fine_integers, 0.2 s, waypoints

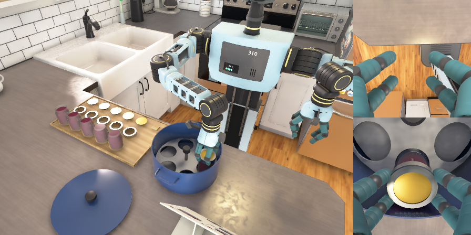R 493 18 122, 0 1 -100, -100 2 0, 47, tips 19 -31 130, 19 32 131, -19 32 131, -19 -31 131. L 330 300 220, 0 0 -100, -5 -100 0, 38, tips 18 27 131, 19 -27 131, -19 -27 131, -19 27 131. Base. Camera 1035 180 754, -68 -36 -64, -48 88 1
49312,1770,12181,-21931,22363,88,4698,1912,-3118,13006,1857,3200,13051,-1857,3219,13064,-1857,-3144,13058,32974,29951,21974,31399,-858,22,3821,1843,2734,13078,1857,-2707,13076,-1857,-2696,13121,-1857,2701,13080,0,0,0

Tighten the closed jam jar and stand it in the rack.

49276,1723,10723,-21916,22360,99,3194,1851,-283,12051,1857,-1009,11189,-1857,-1068,11200,-1857,1003,11273,32962,29962,21968,31410,-859,24,3783,1843,2717,13074,1857,-2763,13072,-1857,-2724,13127,-1857,2733,13066,-11,-13,-1
